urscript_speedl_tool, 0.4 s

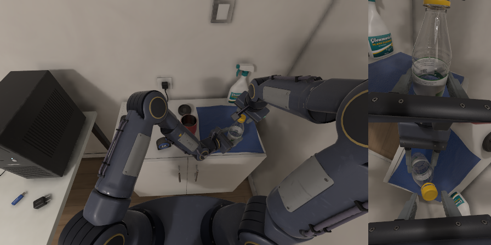R 248 517 418, 9 94 32, -66 -19 72, 46. L 246 654 417, 84 21 50, 51 0 -86, 61. Camera 745, 0 80 60, 100 0 0

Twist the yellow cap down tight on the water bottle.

speedl(in_tool([0.004, 0.013, 0.001, 0.03, 0.25, -1.99]), a=5) # right
rq_move(149) # right
speedl(in_tool([0.000, 0.000, 0.000, 0.00, 0.00, 0.00]), a=5) # left
rq_move(136) # left
